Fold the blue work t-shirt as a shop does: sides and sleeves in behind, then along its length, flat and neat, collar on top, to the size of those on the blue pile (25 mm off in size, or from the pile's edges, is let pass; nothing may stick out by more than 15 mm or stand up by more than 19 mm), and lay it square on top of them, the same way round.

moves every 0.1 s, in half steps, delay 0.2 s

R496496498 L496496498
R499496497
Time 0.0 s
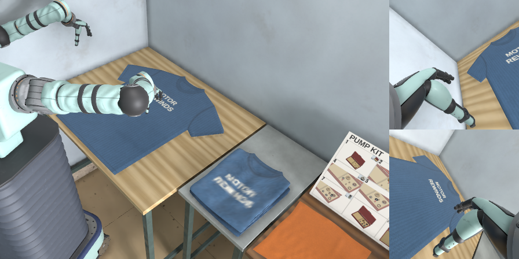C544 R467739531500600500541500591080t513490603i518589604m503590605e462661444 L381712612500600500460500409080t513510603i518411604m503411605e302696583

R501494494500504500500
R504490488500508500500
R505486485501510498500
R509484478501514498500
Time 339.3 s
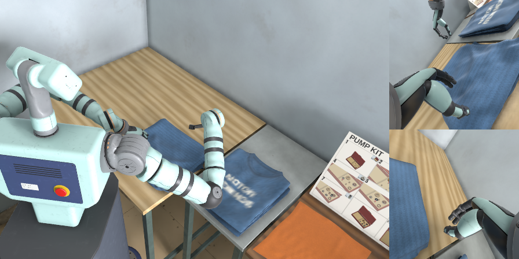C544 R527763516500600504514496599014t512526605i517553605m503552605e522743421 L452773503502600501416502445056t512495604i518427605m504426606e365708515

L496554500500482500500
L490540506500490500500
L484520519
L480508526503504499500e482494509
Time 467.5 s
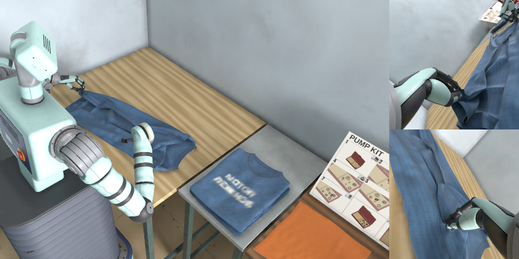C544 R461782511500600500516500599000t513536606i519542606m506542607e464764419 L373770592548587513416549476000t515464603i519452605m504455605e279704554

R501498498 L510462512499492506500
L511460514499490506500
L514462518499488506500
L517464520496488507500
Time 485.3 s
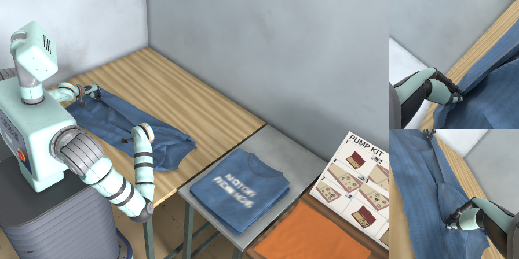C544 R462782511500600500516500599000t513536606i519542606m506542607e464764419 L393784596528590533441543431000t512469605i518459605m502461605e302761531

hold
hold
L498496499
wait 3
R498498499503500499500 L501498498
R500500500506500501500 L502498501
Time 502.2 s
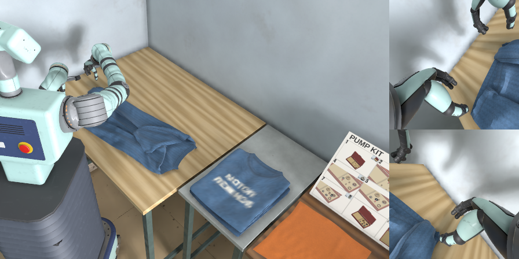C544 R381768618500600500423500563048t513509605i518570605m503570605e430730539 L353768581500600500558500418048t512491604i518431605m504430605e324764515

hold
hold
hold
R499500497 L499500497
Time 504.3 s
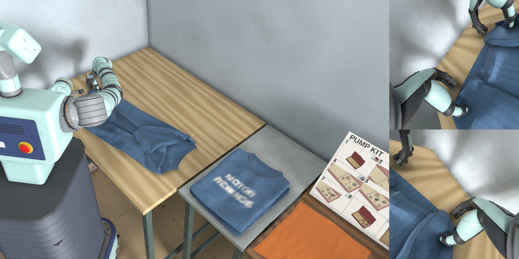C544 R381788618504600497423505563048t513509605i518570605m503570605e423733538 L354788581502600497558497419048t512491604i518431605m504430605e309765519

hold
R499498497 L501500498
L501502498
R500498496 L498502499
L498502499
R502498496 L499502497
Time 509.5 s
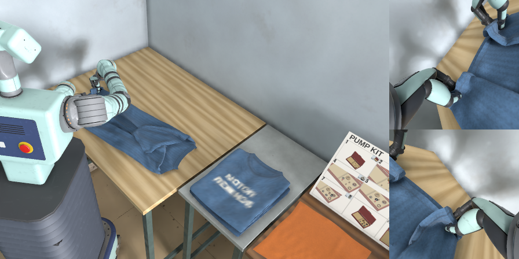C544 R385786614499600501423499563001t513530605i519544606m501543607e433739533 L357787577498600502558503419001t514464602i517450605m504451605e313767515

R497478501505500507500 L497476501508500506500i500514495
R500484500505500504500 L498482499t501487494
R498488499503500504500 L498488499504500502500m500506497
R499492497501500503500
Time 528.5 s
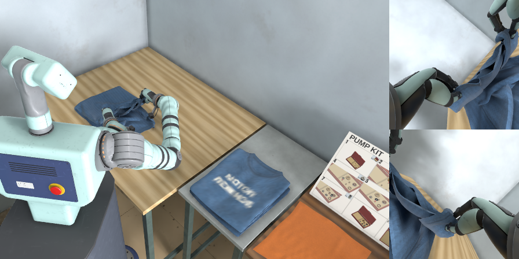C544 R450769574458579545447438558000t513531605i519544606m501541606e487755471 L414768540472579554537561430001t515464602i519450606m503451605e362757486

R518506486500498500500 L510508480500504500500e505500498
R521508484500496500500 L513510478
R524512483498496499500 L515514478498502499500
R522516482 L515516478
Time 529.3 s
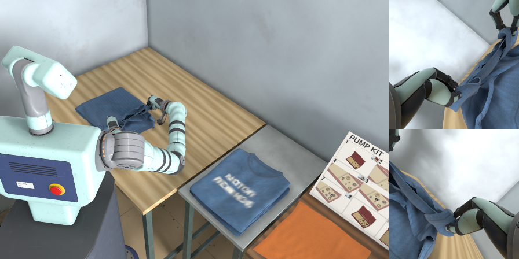C544 R459775568458580543444440557000t513531605i519544606m501541606e490756465 L420775533474580555534561428001t515464602i519450606m503451605e366758482

R506508492 L504510491
R503504495499500497500 L503504495499500497500
R500500496 L499500497
hold
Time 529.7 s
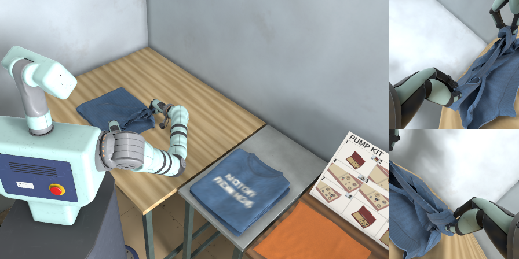C544 R461778567458580542444441558000t513531605i519544606m501541606e491757464 L422778531474580554534560427001t515464602i519450606m503451605e367758481

hold
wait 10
R493496501498500499500 L498498499498500499500
R489496504497500496500 L498500499496500498500
R486496506496500494500 L496504500493502496500
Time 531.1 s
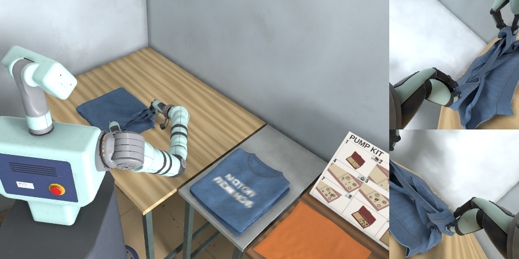C544 R461779566459581542443441558000t513531605i519544606m501541606e491757464 L422779530475581553535559427001t515464602i519450606m503451605e367758481

R482498509493500492500 L496506500491502496500e492494516
R480502508491498491500 L496508503489502495500
R483504507491498491500 L496508503487504494500
R487508505491500491500 L496508503489504495500e491492518
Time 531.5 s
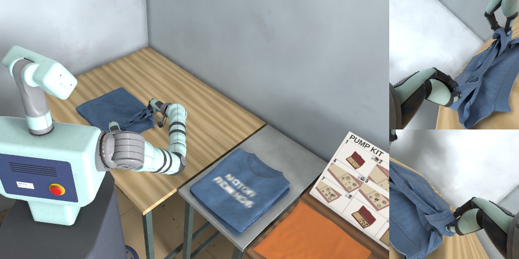C544 R458779568463585538441447560000t513531605i519544606m501541606e491755467 L422781531477584549535554423001t515464602i519450606m503451605e365757483

R490512502491500491500t503524490 L495508502488502496500e493488519
R493508501494500495500 L496504500491500496500e495490515
R494504499497500496500 L498500499495500497500e496492512
R496502498499500497500
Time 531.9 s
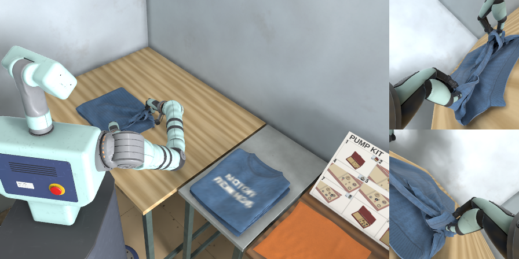C544 R456782569468589532437455563000t512532605i520544606m502540605e490753470 L422783531481589541536545418001t515464602i519450606m503451605e363756486

hold
hold
hold
R498496499
hold
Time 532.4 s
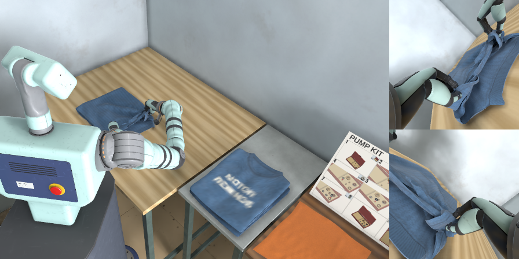C544 R456783570469590531437456564000t512532605i520544606m502540605e490753470 L422784531482590540536544418001t515464602i519450606m503451605e363756487

Rt503522491i497485494 Lt500488495i498513495m500505498
Rt502512495i498494497m501500498 Lt499496498i498508497m500502499
Rt501500499i499504499m501509500 Lt498506501i499501499m500498500
Rt502494499i501508499m501512500 Lt498510502i500498499m500496500
Rt502493500i500508499m501512500 Lt498510502i500497500
Rt502493500i500507499m501508500
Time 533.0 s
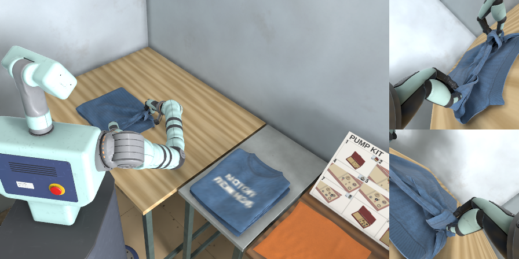C544 R456783570469590531437456564004t512531604i518548606m502546605e490753470 L422784531482590540536544418006t513468603i518450605m503450605e363756487

Rt501497500i500504500m501503500 Lt500503501
Ri500501500
Rt499499500i500501500m500501500 Lt500501500i500498500m500498500
hold
R499496497498500499500t499497500i500502500m500503500 L498498499498502499500t500503500i500496500m500497501e496492512
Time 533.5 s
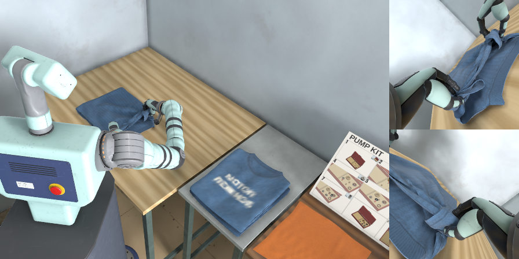C544 R456783570469590531437456564016t513525604i518554605m504554605e490753470 L422784531482590540536544418015t513475605i517447605m503447605e363756487

R499496497497500496500 L498498499496502498500m500497500e497490516
R499496497495500496500t500496500i500504500m500504500 L497498496495500497500t500504500i500496500m500496500e496492513
R500496496494498495500 L497498496493500496500e496492512
R501496494495498493500t500496500i500504500m500504500 L500496496493502496500t500504500i500497500m500497500e496492512
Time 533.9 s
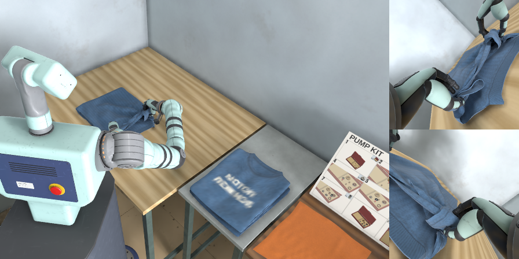C544 R456783569471591529436459565021t512522604i518556605m504557605e491753471 L422784531483591538536541416022t512478605i517443605m503443605e363754489

R504496493493498492500 L501496494491502496500i500497500m500497500e496492512
R504496491491498491500t500496500i500504500m500504500 L502496492489502495500t500504500i500496500m500496500
R503496490491498491500 L502496492489504495500e496492512
R505494489491496491500t500496500i500504500m500504500 L503496490487504494500t500504500i500497500m500497500e496490513
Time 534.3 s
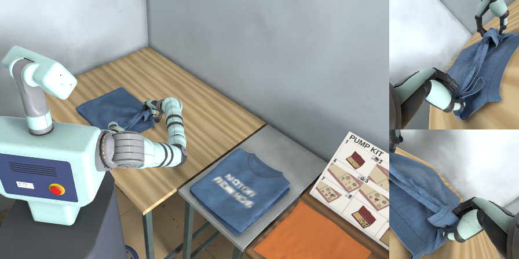C544 R457783568475594524433465566028t512519604i518560605m504560605e492751472 L422784530486594532536535413028t512481605i518440605m503440605e362753491

R508494488490496488500 L504496488487502494500i500497500m500497500
R509496487490496488500t500495500i500504500m500504500 L507496486487502494500t501504500i500497500m500497500
R512494484492496489500 L509494482487504496500t501504500i500497500m500497500e503496504
R512492481491494491500t501495500i500504500m500504500 L507494481487504496500i500497500m500497500e501494507
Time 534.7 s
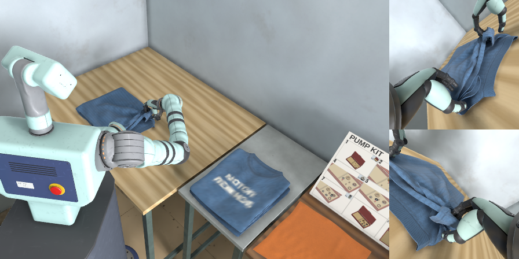C544 R460783565483597516428477566037t512515604i518565605m503565605e495748473 L424784528492597523535524409037t512485605i518436605m503436605e361753492

R512492481491494491500 L506494483489504495500t500504500i500496500m500497500e501492507
R510490485493496492500t500496500i500504500m500504500 L505490485491504496500t500504500i500496500m500496500e503492508
R505482485495496496500t500497500 L504482488t500504500i500496500e503492508
R505476485t500496500i500504500m500504500 L502476492496502498500t500504500i500497500m500496500e503492508
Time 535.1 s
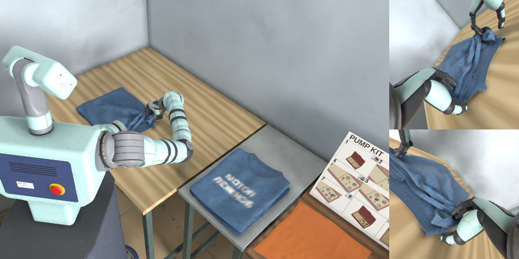C544 R463782562489599510425485564045t513510604i518568605m503568605e498746473 L426783524495599515533516407044t513489605i518432605m503433605e361752492

R504472487498496499500 L501470494t500503500i500497500m500497500e504490511
R504472488t500496500i500504500m500504500 L501470494497504501500t500504500i500496500m500496500e504488511
R503474490 L500474496m500497500e504492506
R502480492500498500500t500496500i500504500m500504500 L497478496t500505500i500496500m500495500e502492505
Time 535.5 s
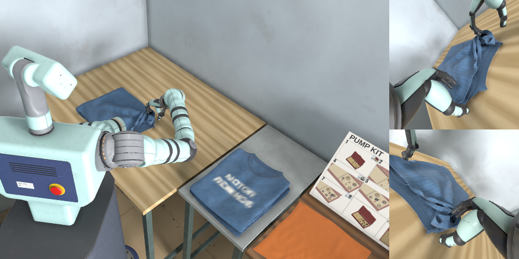C544 R464777559490599508423487563054t513506604i518573605m503573605e502743472 L427778522496599512531513406053t513493605i518428605m503428605e362750494

R500486496 L497484496i500497500e501494507
R499490497 L499488497
hold
hold
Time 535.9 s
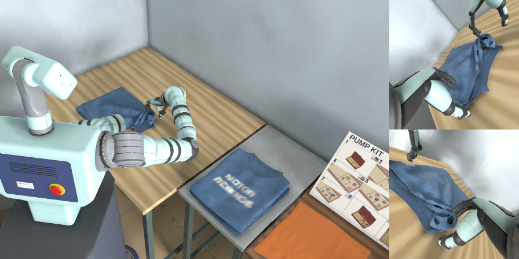C544 R465774558490599508423487562061t513503604i518576605m503576605e503742472 L427774522496599512530512405061t513498605i518424605m503423605e363750494

R497496496
hold
hold
hold
R497496496499500497500t500502500i500497500m500497500 L495496497501502498500t500499500i500502500m501502500
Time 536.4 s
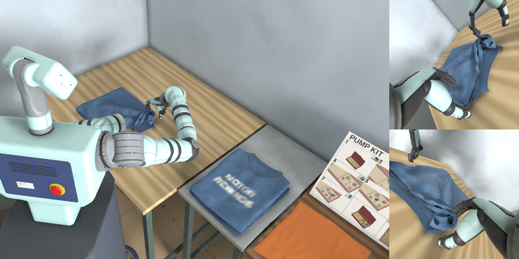C544 R465774558490599508423487562061t513503604i518576605m503576605e503742471 L427774522496599512530512405062t513498605i518424605m503423605e363750494

R498494495t500505500i500496500m500498500 L494496499501504498500i500501500m501501500e489496508
R497492492500502500500t500503500m500498500 L490496502502506501500t500492500i500505500m500503500e488492512
R496492489498504499500t500506500i500494500m500495500 L488496505504508502500t500497500m500504500
R495490487499504497500 L487494509504510500500t500497500i500504500m500505500
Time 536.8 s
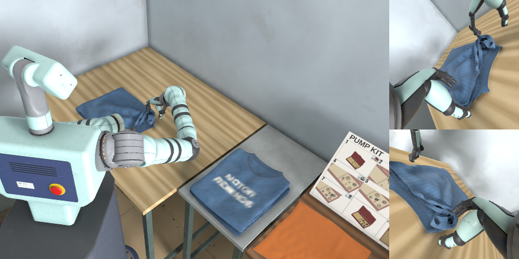C544 R465774557491599507423488562055t513506604i518573605m503574605e504742471 L426774523497599513527513405059t513497605i518425605m504424605e361749496

R495490484499504497500t500505500i500494500m500495500 L485494513504512500500t500497500i500504500m500505500
R494490481497504496500t500504500m500495500 L482494518504514500500i500504500m500505500
R492490480497504496500t500505500i500497500m500499500 L482494522504516500500t500494500i500505500m500505500
R490492479497506496500t500511499i499493500m500497500 L482494527506518501500t500497500i500505500m500505500
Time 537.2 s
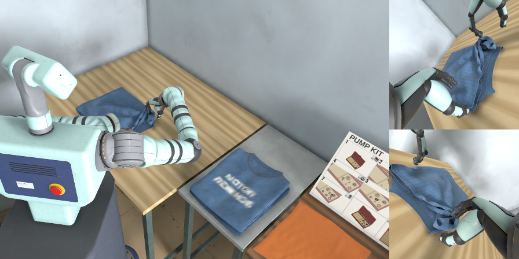C544 R464773554493600506424490565046t513510604i518568605m503570605e505741469 L424774525497599516520516403050t513493605i518430605m504430605e356746501

R486496478497508496500t500503500i500496500m500496500 L485494531506520501500t500496500i500505500m500505500
R480498477497506496500t500503500i500496500 L487494536506522501500t500496500i500505500m500505500
R475500479496506498500t500502500i500497500m500495500 L487496540509522500500i500505500m500505500e464452532
R469502481496508498500t500503500m500496500 L488496547507522499500t500496500i500505500m500505500e466452528
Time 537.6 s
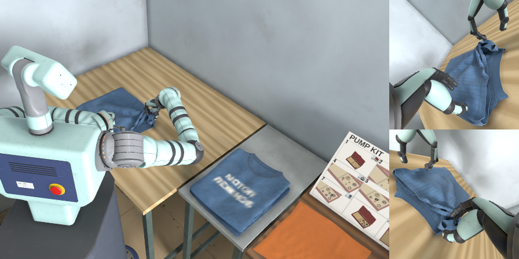C544 R462772550496600505428494569034t513517604i518562605m503566605e507741467 L421774532499598521505521402040t513488605i518436606m504435605e349737508

R466504483497508496500t500503500i500496500m500496500 L493496555505522498500t500495500i500506500m500505500e471456523
R469504487497508496500t500503500i500496500m500496500 L498498564505520498500t500495500i500504500m500504500e477458520
R475506492496506498500t500503500i500496500m500496500 L502498572506520496500t500495500i500505500m500505500e483462516
R480510495498506499500t500503500i500496500m500496500 L508498575506522496500t500494500m500504500e489466513
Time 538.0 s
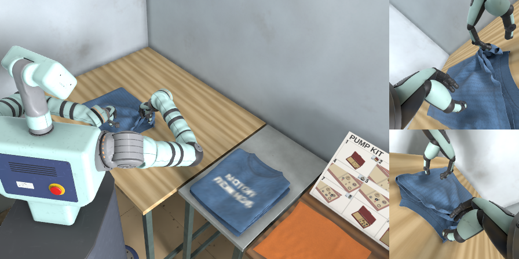C544 R455774546499600502432498574027t513520604i518558605m503560605e507743466 L419774547504596527487527405027t513483605i518443606m504442605e341725515

R486512497498504499500t500503500i500496500m500496500 L511498572505522498500t500494500i500505500m500505500e500472509
R487514498498504499500t500503500i500496500m500496500 L512498566505518498500t500494500e506478505
R489518499t500504500i500496500m500496500 L514500558505516498500t500494500i500505500m500505500e512484504
R492520498501502498500i500496500m500496500 L514508549504514497500t500494500e517494502
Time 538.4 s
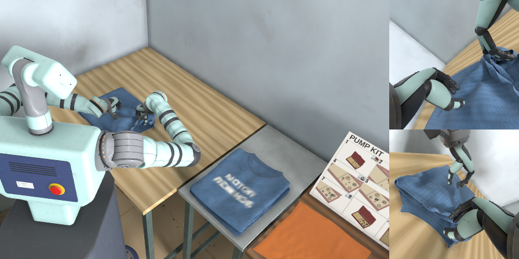C544 R452777546500600500435499576019t513523604i518553605m503555605e504745466 L422774563509595530473531409016t513476605i518448606m504447605e340719518

R492520498501502498500t500504500i500496500m500496500 L513514542502512496500t500494498i500505498m500502499e521502499
R494520499500502500500t500504500i500496500m500496500 L512518535502510496500t500497500i500503500m500502500e523504498
R496518500498502499500t500504500i500496500m500495500 L512518530501508498500t500497499i500502500m500501500e527508495
R496514500498502499500t500504500i500495500m500495500 L509518522501506498500t500492498i500504499m500503499e525512494
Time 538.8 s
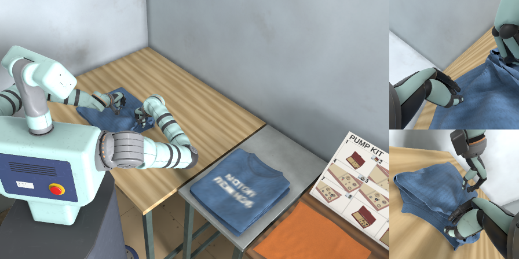C544 R450782546500600500436500577010t513527604i518549605m504551605e502747466 L425777574513594531464534413005t513470604i518453605m504451605e344718518

R496508498500502500500t500504500i500495500m500495500 L505514516501504498500t500497500i500503500m500504500
R496506498t499504500i500495500m500495500 L504510511501502498500t500497500i500504500m500504500
R496502498t499504500i500497500m500495500 L502504505t500499501m500504501
Rt500504500m500497500 L500500500t500497500i500505499m500504500
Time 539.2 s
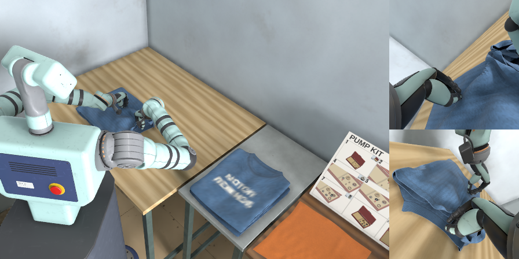C544 R450785546500600500437501578001t513531604i518544606m504546605e501748466 L427781578515594531461534414000t513466604i518455605m504454605e348719517

Rt500504500 Lt500496500i500505499m500505500
Rt501505498i500496498m500498499 Lt500495500i500505499m500505500
Rt501512495i499491496m500496498 Lt500495500m500505500
Rt501511496i499492497 Lt500493499i500503499m500502499
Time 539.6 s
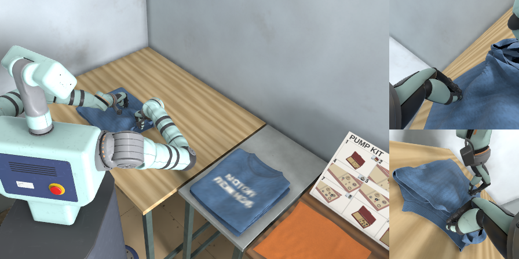C544 R450786546500600500437500578000t513534605i518543606m503542605e501749466 L428782579515594531461534415000t512466605i518457606m503459606e349720517

Rt501503499i499497499m500499500 Lt501488496i499508497m500504498
Lt502480492i498514494m501507496
Lt503475489i497517492m501509495
Lt503476490
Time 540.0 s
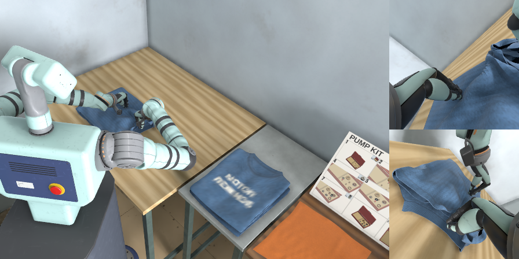C544 R450786546500600500437500578000t512535604i518542605m503541605e501749466 L428782579515594531461534414000t512464605i519459605m503460606e349720517

Ri500497499
Rt501503499
hold
Ri500497499
Lt502501500i500498501m500497500
Lt501502499i501497501m499497500
Lm499497500
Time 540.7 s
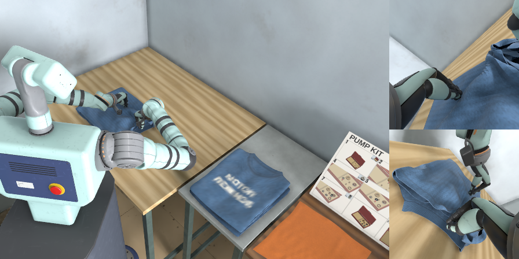C544 R450786546500600500437500578000t512534604i518542605m503541605e501749466 L428782579515594531461534414000t511462605i518460605m504461605e349720517

Lt501487495i499511495m500506498
Lt502479492i498516493m501509497
Lt503477491i496516492m501510496
hold
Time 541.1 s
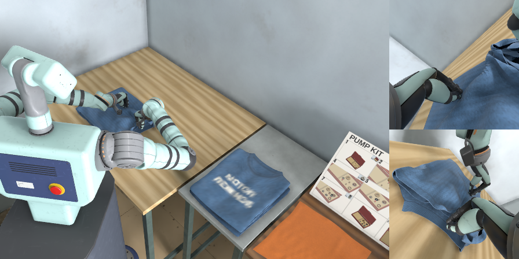C544 R450786546500600500437500578000t512534604i518542605m503541605e501749466 L428782579515594531461534414000t512462604i520460605m503460605e349720517

Li498514493m501509495
Lt501500499i501499500m496501499
Lt500504499i501496501m496497500
Li501496501m497496500
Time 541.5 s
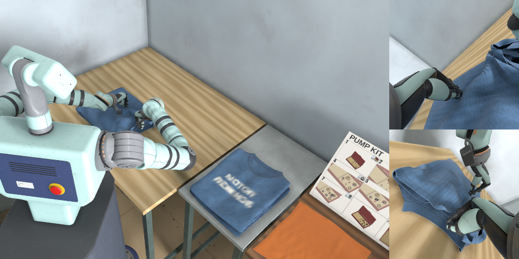C544 R450786546500600500437500578000t512534604i518542605m503541605e501749466 L428782579515594531461534414000t512460604i519461605m505460606e349720517

Lt501503499i500498501m499498500
Lt501500499i500501500
R499502497
R499508497 Lm500501500
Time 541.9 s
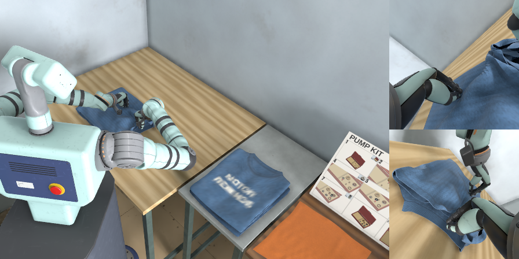C544 R450786546500600500437500578000t512534604i518542605m503541605e501749466 L428782579515594531461534414000t512462602i520457606m502458606e349720517

R498510499
R498508499
Lt501499500
R499502497
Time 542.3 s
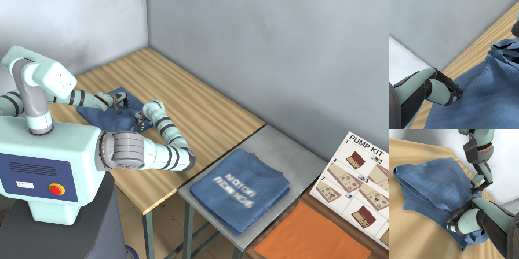C544 R450788546500600500437500578000t512534604i518542605m503541605e500749465 L428782579515594531461534414000t512462602i520458606m502458606e349720517

R499502497
R496500498 Lm501501499
R496498498
hold
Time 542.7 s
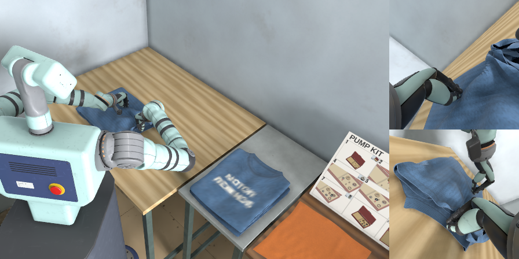C544 R450789546500600500437500578000t512534604i518542605m503541605e500750465 L428782579515594531461534414000t512462602i520458606m502458606e349720517

R499498497
hold
R498498499
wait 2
L498500499
R499498497 L498504499
L499508497
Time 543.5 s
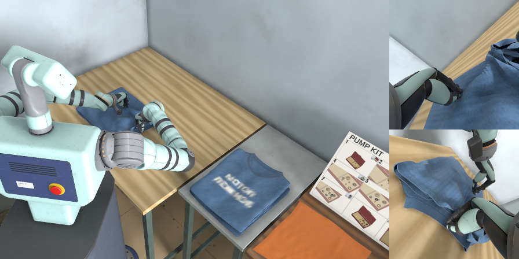C544 R450790546500600500437500578000t512534604i518542605m503541605e500750465 L428782579515594531461534414000t512462602i520458606m503458605e349720516

R498498499 L497512496t501493499i499507497m500506499
R498498499 L496514498501500503500t502485496i497512495m501509497
L496514498t503480493i496515493m501510496
R499500497 L499510497t503480492
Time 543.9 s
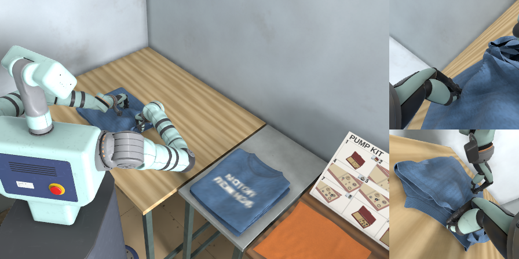C544 R450790546500600500437500578000t512534604i518542605m503541605e500750465 L428784579515594531461534415000t512462603i520458605m503459606e350722516

L499504497
Rt501506498i499493498m500498499 L499500497i497513494m499509495
Rt502514495i498488495m501496498 Li498513493
R496498498t503520492i498484493m501494497 Lt503480491
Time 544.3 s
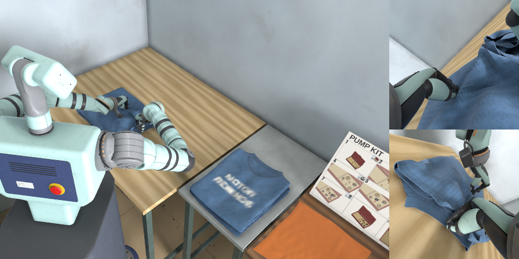C544 R450790546500600500437500578000t512534604i518542605m503541605e500750465 L428787579514594531461534415000t512459604i518461604m506460606e351723515

R498500499 L496496498
Rt504520491m500495497
hold
R498500499
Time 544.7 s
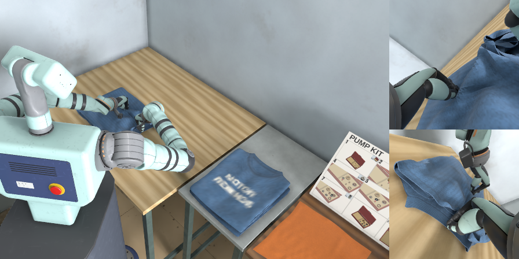C544 R450791546500600500437500578000t511535604i517539604m504539605e500750465 L428787579514594531461534415000t512459604i518462604m504460606e351723515

hold
R497500496
L498500499
R498500499
L497500496
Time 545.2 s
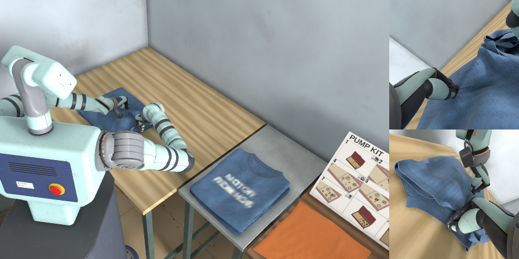C544 R450791546500600500437500578000t510537603i517538604m504540604e500750464 L428788579514594531461534415000t512458604i518462604m504460606e351724515

R498502499
L498500499
L497500501
L494498504
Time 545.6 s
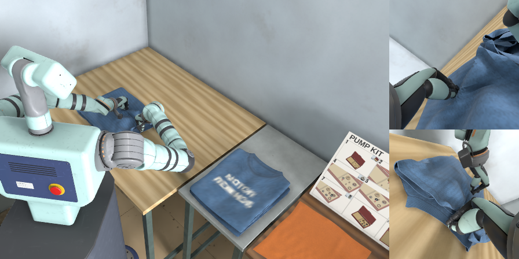C544 R450791546500600500437500578000t511537603i517538604m504540604e499750465 L428788578514594531461534415000t512458604i518462604m504460606e351724515

L491498505
L491500505
L491500505
R499500497 L491498505
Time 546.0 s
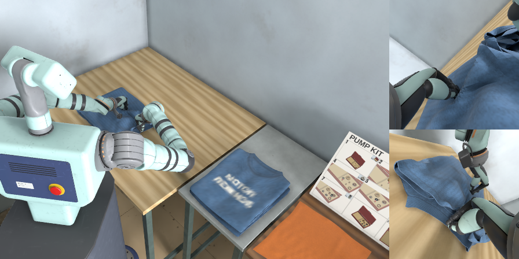C544 R450791546500600500437500578000t511537603i517538604m504540604e499750465 L427788579514594531461534415000t512458604i518462604m504460606e351724515

L491498505
R498502499 L491498505
L491498505
L491500505
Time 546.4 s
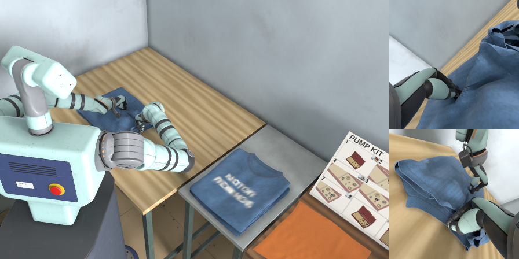C544 R450791546500600500437500578000t511537603i517538604m504540604e499750465 L425789581514594531461534415000t512458604i518462604m504460606e350724515

L491500505
L491498505
L491498505
L491498505
